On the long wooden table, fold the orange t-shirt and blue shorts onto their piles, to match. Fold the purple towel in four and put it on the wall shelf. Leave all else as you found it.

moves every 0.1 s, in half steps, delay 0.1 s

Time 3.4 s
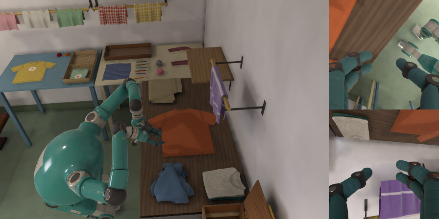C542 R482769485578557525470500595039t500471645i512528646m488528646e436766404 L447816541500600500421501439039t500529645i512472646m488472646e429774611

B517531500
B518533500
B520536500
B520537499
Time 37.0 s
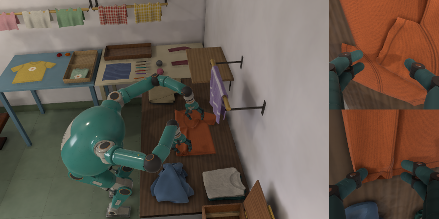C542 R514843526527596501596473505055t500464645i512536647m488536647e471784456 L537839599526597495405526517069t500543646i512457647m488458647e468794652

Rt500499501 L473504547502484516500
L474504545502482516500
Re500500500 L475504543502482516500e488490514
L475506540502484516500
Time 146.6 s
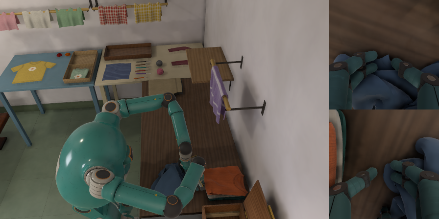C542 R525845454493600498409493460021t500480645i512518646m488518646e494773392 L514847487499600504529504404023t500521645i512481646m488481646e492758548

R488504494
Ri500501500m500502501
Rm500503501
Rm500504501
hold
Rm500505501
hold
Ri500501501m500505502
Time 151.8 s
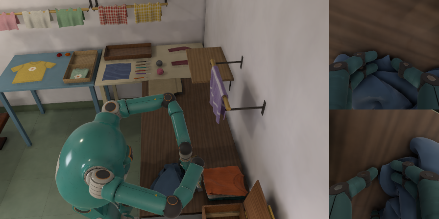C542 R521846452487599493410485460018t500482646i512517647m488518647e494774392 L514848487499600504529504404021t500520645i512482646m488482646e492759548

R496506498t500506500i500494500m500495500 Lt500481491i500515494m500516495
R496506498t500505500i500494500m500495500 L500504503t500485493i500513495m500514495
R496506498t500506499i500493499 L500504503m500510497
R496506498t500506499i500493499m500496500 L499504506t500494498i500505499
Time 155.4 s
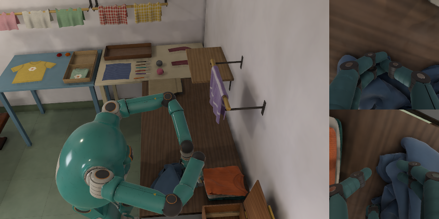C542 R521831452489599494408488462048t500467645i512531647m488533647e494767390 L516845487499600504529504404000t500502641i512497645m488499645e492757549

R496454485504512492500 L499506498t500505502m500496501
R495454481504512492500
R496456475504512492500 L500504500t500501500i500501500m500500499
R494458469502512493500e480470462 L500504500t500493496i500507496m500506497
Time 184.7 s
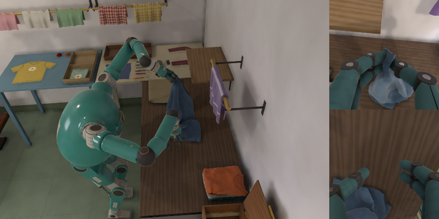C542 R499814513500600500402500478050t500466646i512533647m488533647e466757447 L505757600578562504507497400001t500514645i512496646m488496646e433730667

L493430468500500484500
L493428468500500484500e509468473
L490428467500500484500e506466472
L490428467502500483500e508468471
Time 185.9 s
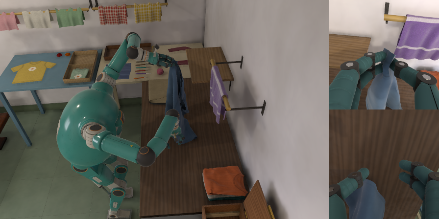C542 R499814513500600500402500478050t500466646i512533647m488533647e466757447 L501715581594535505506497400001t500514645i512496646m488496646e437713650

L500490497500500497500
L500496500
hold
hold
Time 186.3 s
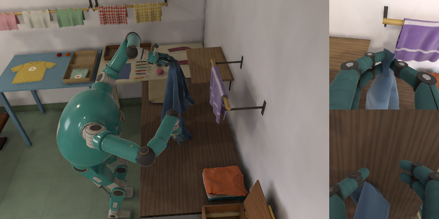C542 R499814513500600500402500478050t500466646i512533647m488533647e466757447 L501714581594534505506497400001t500514645i512496646m488496646e437712649

hold
hold
hold
hold
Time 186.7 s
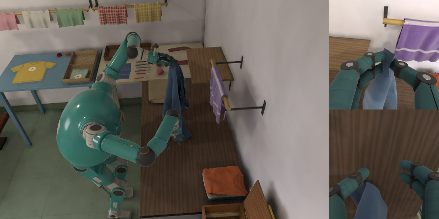C542 R499814513500600500402500478050t500466646i512533647m488533647e466757447 L501714581594534505506497400001t500514645i512496646m488496646e437712649

hold
hold
hold
hold
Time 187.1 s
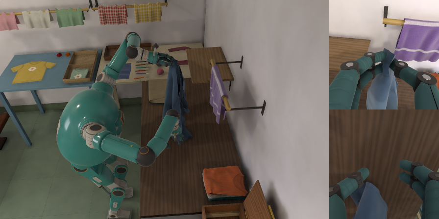C542 R499814513500600500402500478050t500466646i512533647m488533647e466757447 L501714581594534505506497400001t500514645i512496646m488496646e437712649

hold
hold
hold
hold
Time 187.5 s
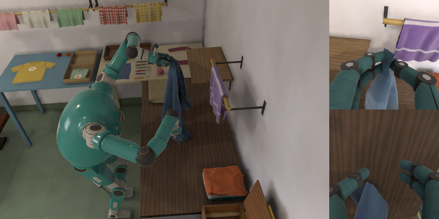C542 R499814513500600500402500478050t500466646i512533647m488533647e466757447 L501714581594534505506497400001t500514645i512496646m488496646e437712649

hold
hold
hold
hold
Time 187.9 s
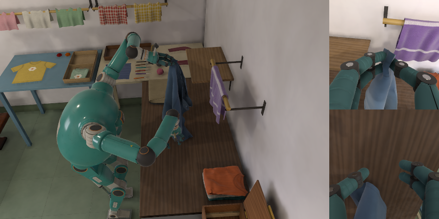C542 R499814513500600500402500478050t500466646i512533647m488533647e466757447 L501714581594534505506497400001t500514645i512496646m488496646e437712649

hold
hold
hold
hold
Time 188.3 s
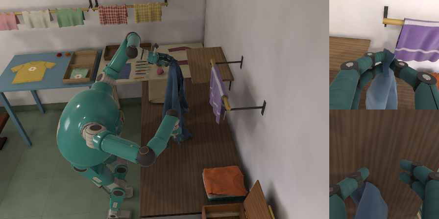C542 R499814513500600500402500478050t500466646i512533647m488533647e466757447 L501714581594534505506497400001t500514645i512496646m488496646e437712649

hold
hold
hold
hold
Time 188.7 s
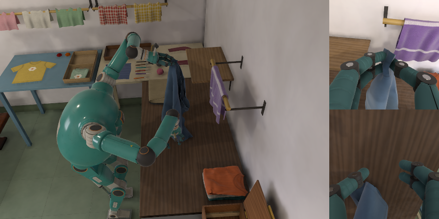C542 R499814513500600500402500478050t500466646i512533647m488533647e466757447 L501714581594534505506497400001t500514645i512496646m488496646e437712649

hold
hold
hold
hold
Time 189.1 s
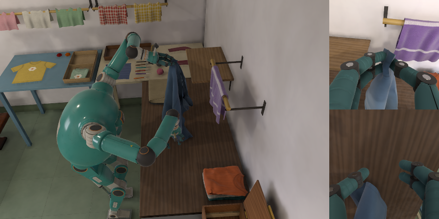C542 R499814513500600500402500478050t500466646i512533647m488533647e466757447 L501714581594534505506497400001t500514645i512496646m488496646e437712649

hold
hold
hold
hold
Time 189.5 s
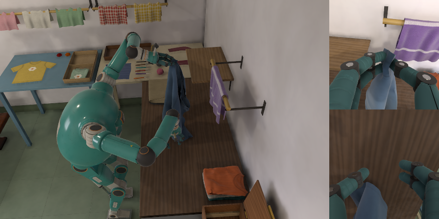C542 R499814513500600500402500478050t500466646i512533647m488533647e466757447 L501714581594534505506497400001t500514645i512496646m488496646e437712649

hold
hold
hold
hold
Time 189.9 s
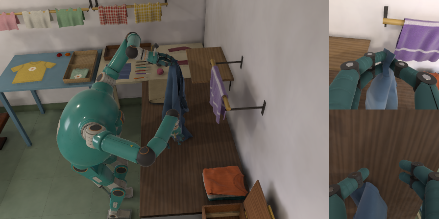C542 R499814513500600500402500478050t500466646i512533647m488533647e466757447 L501714581594534505506497400001t500514645i512496646m488496646e437712649

hold
hold
hold
hold
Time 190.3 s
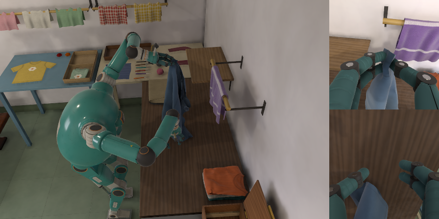C542 R499814513500600500402500478050t500466646i512533647m488533647e466757447 L501714581594534505506497400001t500514645i512496646m488496646e437712649

hold
hold
hold
hold
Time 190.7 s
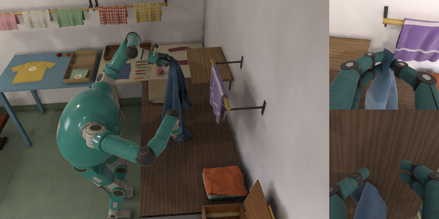C542 R499814513500600500402500478050t500466646i512533647m488533647e466757447 L501714581594534505506497400001t500514645i512496646m488496646e437712649

hold
hold
hold
hold
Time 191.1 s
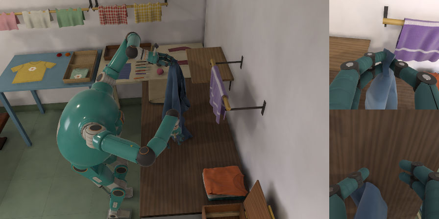C542 R499814513500600500402500478050t500466646i512533647m488533647e466757447 L501714581594534505506497400001t500514645i512496646m488496646e437712649

hold
hold
hold
hold
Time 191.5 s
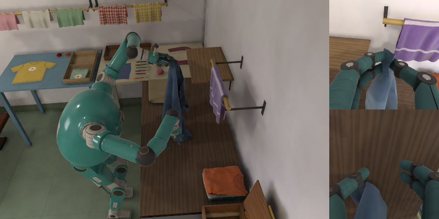C542 R499814513500600500402500478050t500466646i512533647m488533647e466757447 L501714581594534505506497400001t500514645i512496646m488496646e437712649

hold
hold
hold
hold
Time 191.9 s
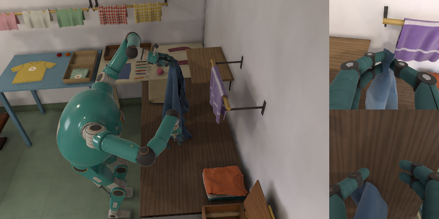C542 R499814513500600500402500478050t500466646i512533647m488533647e466757447 L501714581594534505506497400001t500514645i512496646m488496646e437712649

hold
hold
hold
hold
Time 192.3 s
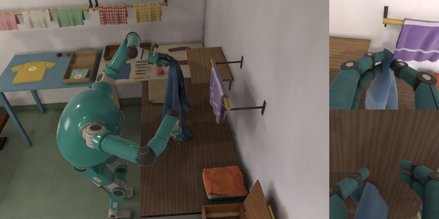C542 R499814513500600500402500478050t500466646i512533647m488533647e466757447 L501714581594534505506497400001t500514645i512496646m488496646e437712649

hold
hold
hold
hold
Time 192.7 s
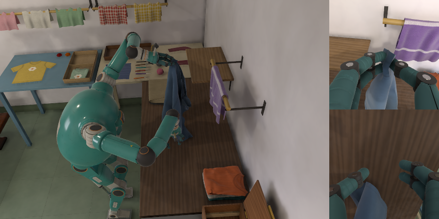C542 R499814513500600500402500478050t500466646i512533647m488533647e466757447 L501714581594534505506497400001t500514645i512496646m488496646e437712649

hold
hold
hold
hold
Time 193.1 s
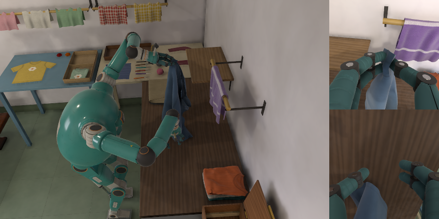C542 R499814513500600500402500478050t500466646i512533647m488533647e466757447 L501714581594534505506497400001t500514645i512496646m488496646e437712649

hold
hold
hold
hold
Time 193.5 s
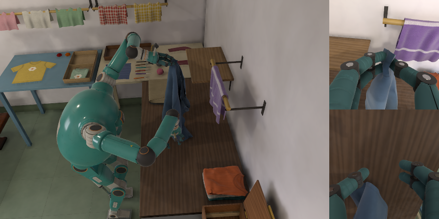C542 R499814513500600500402500478050t500466646i512533647m488533647e466757447 L501714581594534505506497400001t500514645i512496646m488496646e437712649

hold
hold
hold
hold
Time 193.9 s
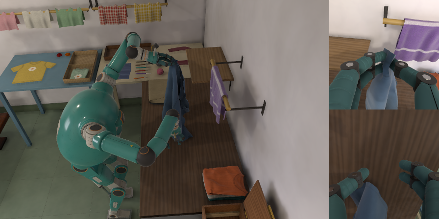C542 R499814513500600500402500478050t500466646i512533647m488533647e466757447 L501714581594534505506497400001t500514645i512496646m488496646e437712649

hold
hold
hold
hold
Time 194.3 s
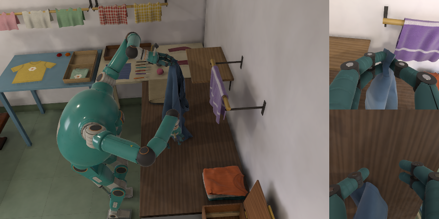C542 R499814513500600500402500478050t500466646i512533647m488533647e466757447 L501714581594534505506497400001t500514645i512496646m488496646e437712649

hold
hold
hold
hold
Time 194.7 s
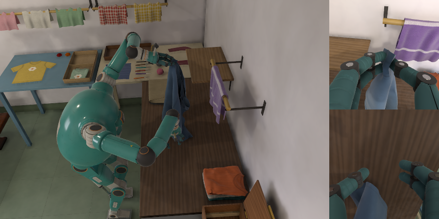C542 R499814513500600500402500478050t500466646i512533647m488533647e466757447 L501714581594534505506497400001t500514645i512496646m488496646e437712649

hold
hold
hold
hold
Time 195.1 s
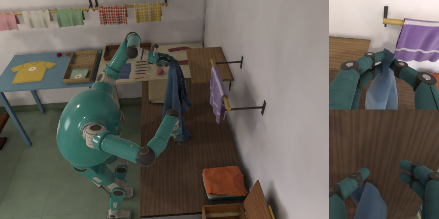C542 R499814513500600500402500478050t500466646i512533647m488533647e466757447 L501714581594534505506497400001t500514645i512496646m488496646e437712649

hold
hold
hold
hold
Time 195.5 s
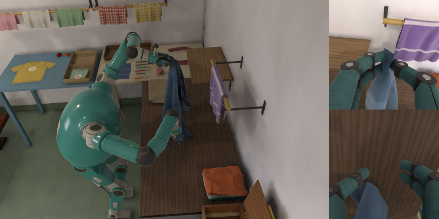C542 R499814513500600500402500478050t500466646i512533647m488533647e466757447 L501714581594534505506497400001t500514645i512496646m488496646e437712649

hold
hold
hold
hold
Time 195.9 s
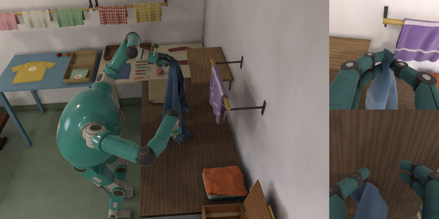C542 R499814513500600500402500478050t500466646i512533647m488533647e466757447 L501714581594534505506497400001t500514645i512496646m488496646e437712649

hold
hold
hold
hold
hold
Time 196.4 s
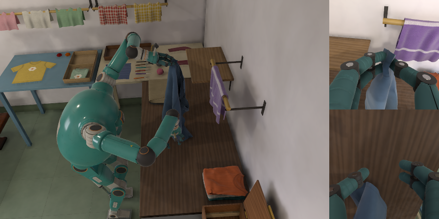C542 R499814513500600500402500478050t500466646i512533647m488533647e466757447 L501714581594534505506497400001t500514645i512496646m488496646e437712649

hold
hold
hold
hold
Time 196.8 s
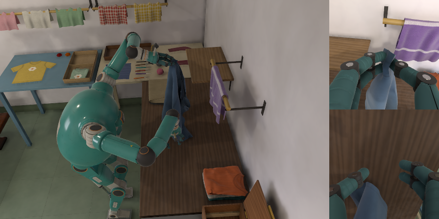C542 R499814513500600500402500478050t500466646i512533647m488533647e466757447 L501714581594534505506497400001t500514645i512496646m488496646e437712649

hold
hold
hold
hold
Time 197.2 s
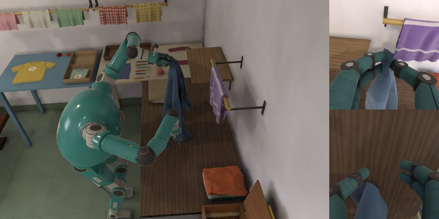C542 R499814513500600500402500478050t500466646i512533647m488533647e466757447 L501714581594534505506497400001t500514645i512496646m488496646e437712649

hold
hold
hold
hold
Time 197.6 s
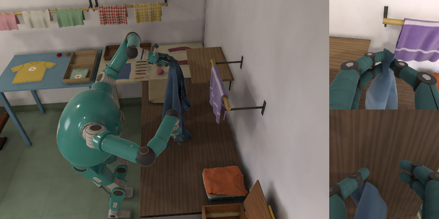C542 R499814513500600500402500478050t500466646i512533647m488533647e466757447 L501714581594534505506497400001t500514645i512496646m488496646e437712649

hold
hold
hold
hold
